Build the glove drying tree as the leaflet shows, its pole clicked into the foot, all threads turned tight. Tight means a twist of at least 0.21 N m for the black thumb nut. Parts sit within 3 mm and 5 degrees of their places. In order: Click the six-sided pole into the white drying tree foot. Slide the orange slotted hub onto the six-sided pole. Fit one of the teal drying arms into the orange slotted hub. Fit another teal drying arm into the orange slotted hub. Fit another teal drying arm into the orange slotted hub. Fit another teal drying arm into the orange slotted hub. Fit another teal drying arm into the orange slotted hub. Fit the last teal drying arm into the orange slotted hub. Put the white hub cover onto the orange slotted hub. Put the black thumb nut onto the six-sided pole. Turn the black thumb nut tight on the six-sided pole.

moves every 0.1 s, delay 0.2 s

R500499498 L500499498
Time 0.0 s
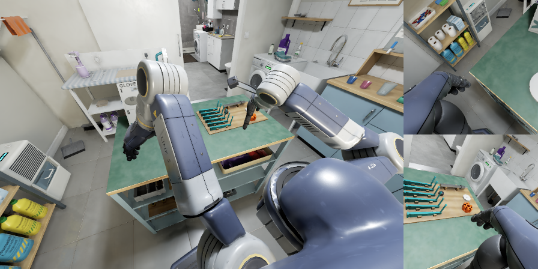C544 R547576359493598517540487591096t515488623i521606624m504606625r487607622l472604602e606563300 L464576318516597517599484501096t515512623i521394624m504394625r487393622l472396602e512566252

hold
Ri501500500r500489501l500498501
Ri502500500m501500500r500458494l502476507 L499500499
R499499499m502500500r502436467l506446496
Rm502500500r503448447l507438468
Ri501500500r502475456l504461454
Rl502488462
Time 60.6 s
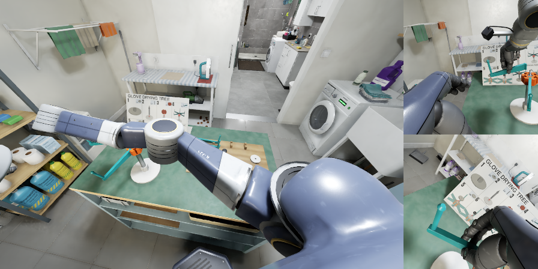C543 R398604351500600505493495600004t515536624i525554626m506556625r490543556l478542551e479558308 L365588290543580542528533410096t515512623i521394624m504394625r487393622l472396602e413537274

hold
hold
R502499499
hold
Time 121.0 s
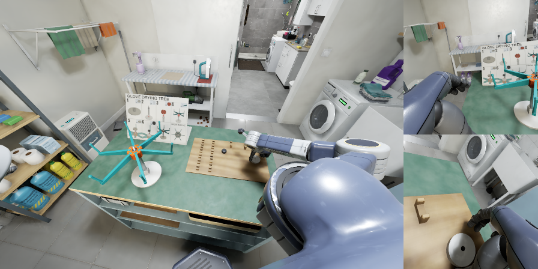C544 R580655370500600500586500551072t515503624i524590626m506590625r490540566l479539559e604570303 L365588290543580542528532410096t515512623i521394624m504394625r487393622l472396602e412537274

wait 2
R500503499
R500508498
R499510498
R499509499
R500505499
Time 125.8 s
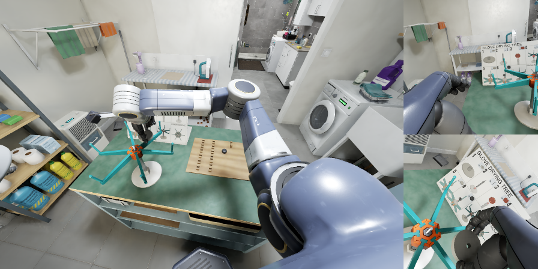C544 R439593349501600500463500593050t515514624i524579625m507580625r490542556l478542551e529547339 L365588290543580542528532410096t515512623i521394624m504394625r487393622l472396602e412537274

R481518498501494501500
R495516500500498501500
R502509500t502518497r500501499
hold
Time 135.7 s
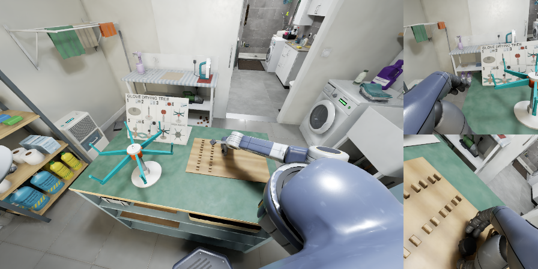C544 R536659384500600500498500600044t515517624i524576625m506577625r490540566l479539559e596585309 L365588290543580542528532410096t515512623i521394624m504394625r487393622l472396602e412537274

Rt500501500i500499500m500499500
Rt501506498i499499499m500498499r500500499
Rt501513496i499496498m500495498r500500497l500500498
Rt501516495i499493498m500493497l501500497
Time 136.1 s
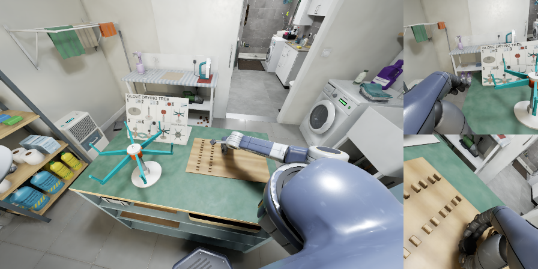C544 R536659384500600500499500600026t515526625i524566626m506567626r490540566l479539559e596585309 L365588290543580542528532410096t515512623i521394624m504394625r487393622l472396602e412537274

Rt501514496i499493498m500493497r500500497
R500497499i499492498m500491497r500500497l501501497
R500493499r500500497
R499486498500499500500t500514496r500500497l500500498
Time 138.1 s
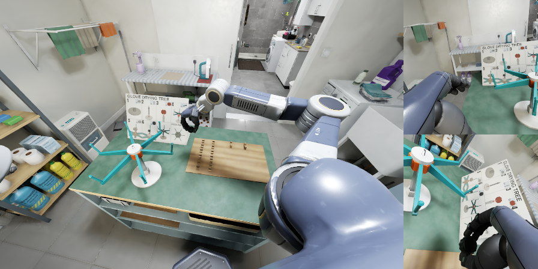C544 R486600368501600500413500549023t515528624i524566625m506567625r490543556l478541551e582553328 L365588290543580542528532410096t515512623i521394624m504394625r487393622l472396602e412537274

R449499482500468500500e447515521
R449500482500468501500e444512517 Le499499500
R449501481500469501500e439509513
R450500481500469500500e434506507
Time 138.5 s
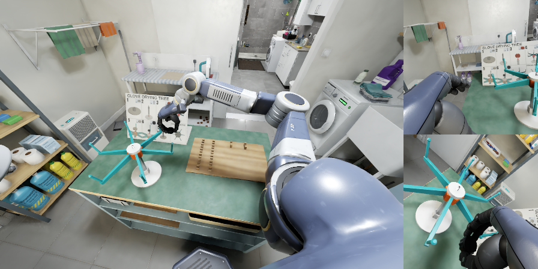C544 R464596360501600500400501503023t515528624i524566625m506567625r490543556l478541551e562556337 L365588290543580542528532410096t515512623i521394624m504394625r487393622l472396602e412537274

R450499482501469500500e428502500 Le500501500
R451500483501470501500e427500493
R456503484501473501500e428498485 Le500500500
R467505487500479501500e442497482
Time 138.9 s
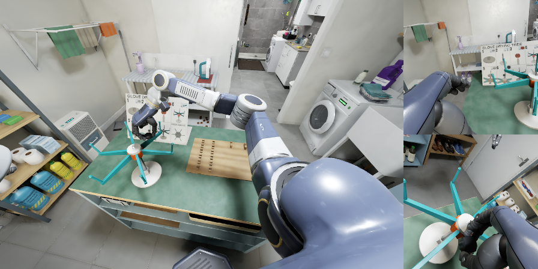C544 R441597352501600500410501457023t515528624i524566625m506567625r490543556l478541551e534559340 L365588289543580542528532410096t515512623i521394624m504394625r487393622l472396602e412537274

R483506492500488500500e465501486
R495505497501495500500e482502493
Re493500497
hold
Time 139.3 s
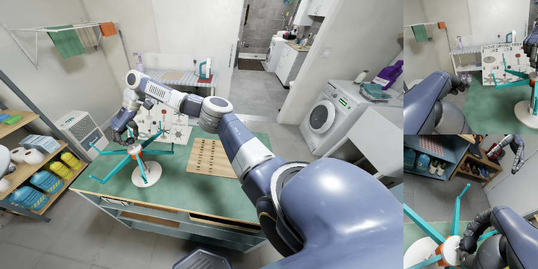C544 R426598347500600500428500431023t515528624i524566625m506567625r490543556l478541551e511558334 L365588289543580542528532410096t515512623i521394624m504394625r487393622l472396602e413537274

hold
Rt499514496
hold
hold
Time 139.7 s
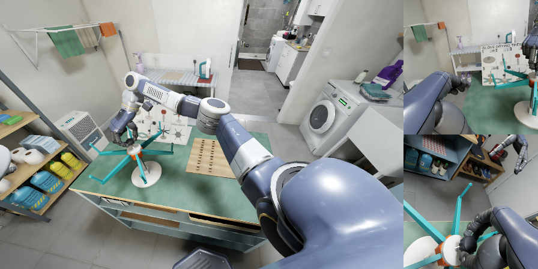C544 R426600347500600501429500430023t515528624i524566625m506567625r490543556l478541551e509558334 L365588289543580542528532410096t515512623i521394624m504394625r487393622l472396602e412537274

R503500499
hold
hold
hold
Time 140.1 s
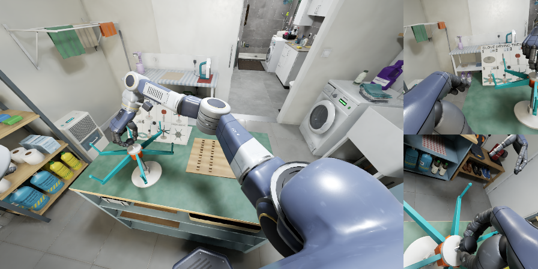C544 R426600347500600501429500430023t514528624i524566625m506567625r490543556l478541551e510558334 L365588289543580542528532410096t515512623i521394624m504394625r487393622l472396602e412537274

R503502499500500502500
R504505498501500504500
R504506499
R503506499
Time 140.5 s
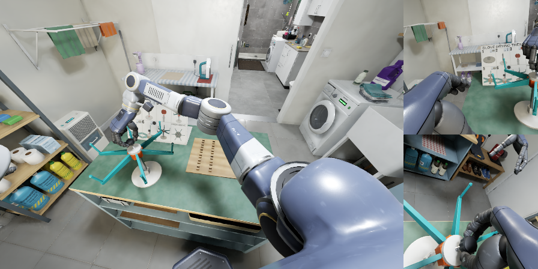C544 R426600347499600501429500430023t514528624i524566625m506567625r490543556l478541551e511559334 L365588289543580542528532410096t515512623i521394624m504394625r487393622l472396602e412537274

R501505499500500501500
R501504499
hold
hold
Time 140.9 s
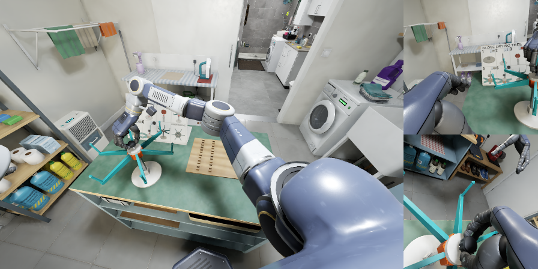C544 R426603347496600501429498430023t514528624i524566625m506567625r490543556l478541551e514562335 L365588289543580542528532410096t515512623i521394624m504394625r487393622l472396602e412537274

hold
R502501498
R501503498t501514497i499494499
R501504499
R501504499
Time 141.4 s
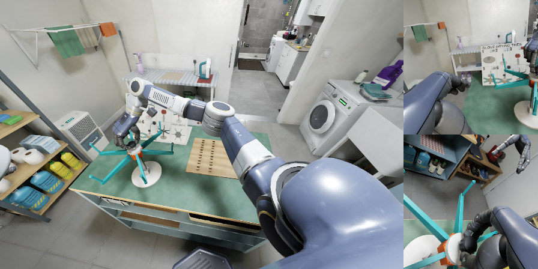C544 R427604347496600502429498430023t514528624i524566625m506567625r490543556l478541551e514562336 L365588289543580542528532410096t515512623i521394624m504394625r487393622l472396602e412537274

R502502499
hold
hold
R501501499500519500500
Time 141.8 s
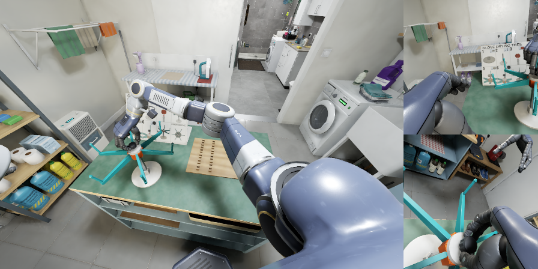C544 R426605347496600502429498430023t514528624i524566625m506567625r490543556l478541551e514563336 L365588289543580542528532410096t515512623i521394624m504394625r487393622l472396602e412537274

R501501499500538500500e537499512
R502500499500543500500
R501500499500541501500t502515496
R500501499500540501500e518479503
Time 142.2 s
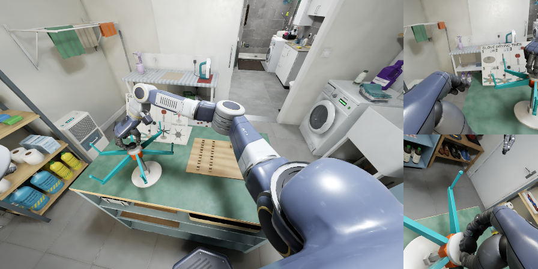C544 R426606347497600503409499459023t514528624i524566625m506567625r490543556l478541551e522563338 L365588289543580542528533410096t515512623i521394624m504394625r487393622l472396602e412537274

R500500499500540501500
R500500499500539500500
R500501499500539500500e489485497
R500501499500541500500e482501497
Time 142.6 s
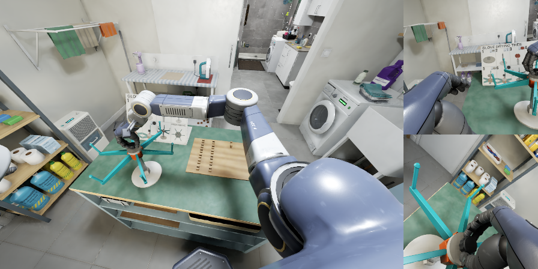C544 R426606347499600504402498518023t514528624i524566625m506567625r490543556l478541551e531554340 L365588290543580542528532410096t515512623i521394624m504394625r487393622l472396602e412537274

R500500500500540501500
R500500500501526501500
R501500499501510500500
hold
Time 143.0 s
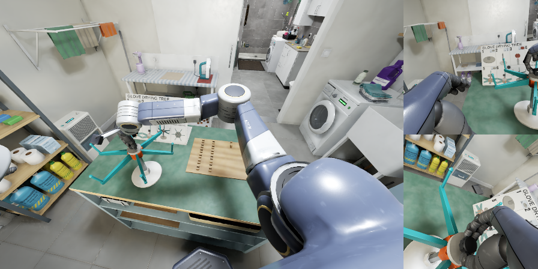C544 R426606347501600504427498568023t514528624i524566625m506567625r490543556l478541551e524550338 L365589290543580542528532410096t515512623i521394624m504394625r487393622l472396602e412537274

R501500500
R501500500500503500500
R501501500500521500500
R500501500500541500500e463496487
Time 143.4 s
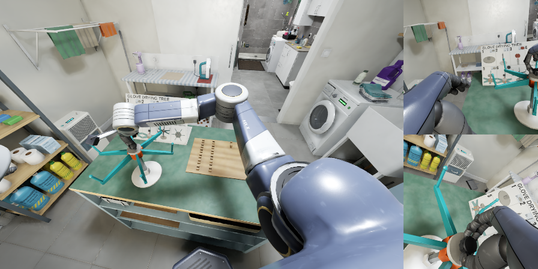C544 R426606347501600504430498572023t514528624i524566625m506567625r490543556l478541551e522549338 L365588290543580542528532410096t515512623i521394624m504394625r487393622l472396602e412537274

R500501500500551500500
R500501501500553500500e450503476
R501501501500552500500t503515495m499491496
R501501501501550499500
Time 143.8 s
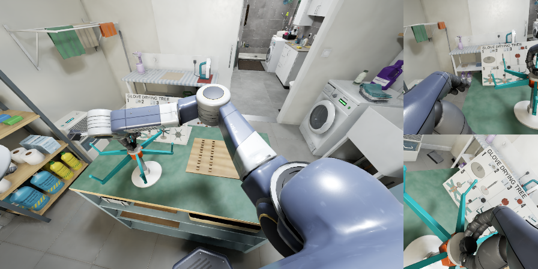C543 R425606347503600502483498599023t514528624i524566625m506567625r490543556l478541551e509548333 L365588290543580542528533410096t515512623i521394624m504394625r487393622l472396602e412537274

R502501501500543499500
R502500500500534500500
R502500500500530500500
R502500500500524500500
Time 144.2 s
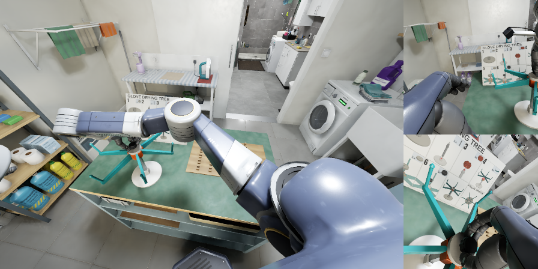C543 R426606348504600500549498587023t514528624i523565625m505567624r490543556l478541551e490552321 L365588290543580542528532410096t515512623i521394624m504394625r487393622l472396602e413537274

R502500500501512500500
hold
hold
Rt502512497i500496499m500493498
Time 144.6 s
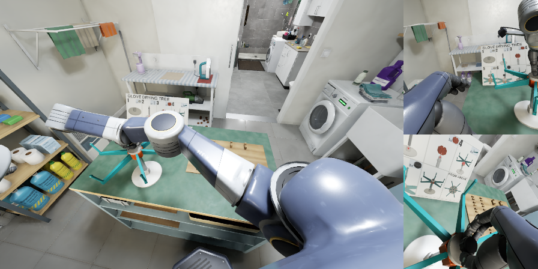C543 R426606348504600499571498570023t515528624i523565625m505567624r490543556l478541551e481555310 L365588290543580542528533410096t515512623i521394624m504394625r487393622l472396602e413537274

R502500500500499500500t501505499i500498499m500497499
R502500500500498500500t500499500i500501500m500501500
R502500500500495500500t500498500i500502500m500502500
R502500499500484500500t500497500i500504500m500503500e516494519
R502500499500474500500t500496500i500505500m500504500
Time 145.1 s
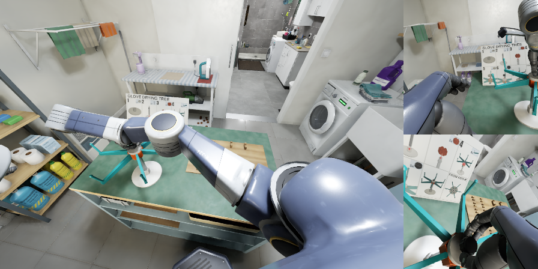C543 R425606348504600500570497571025t514527624i524566625m505568625r490543556l478541551e481555311 L365588290543580542528533410096t515512623i521394624m504394625r487393622l472396602e413537274

R503500499499469500500
R503499498499462500500m500501500e536490529
R502498498500454500500i500501500r500499502l500499502
R502499497500450500500t500499500i500501500m501500500r500498504e546491528
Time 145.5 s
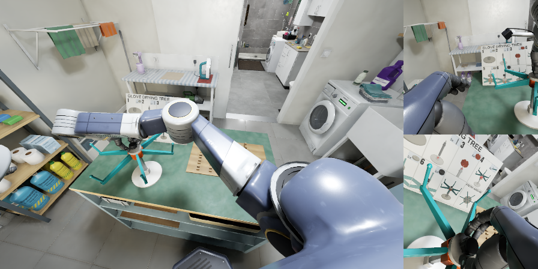C544 R426606348504600501542497591033t514523624i524571625m505572625r490543556l478541551e491552321 L365589290543580542528532410096t515512623i521394624m504394625r487393622l472396602e413537274

R502499497499449500500t501498500i500501500m501501500r500499504l501498505
R502500498499449500500i500501500r500497504e547501521
R502499499499450501500r500498504
R502499499499453501500r500498503l500500502e539511513
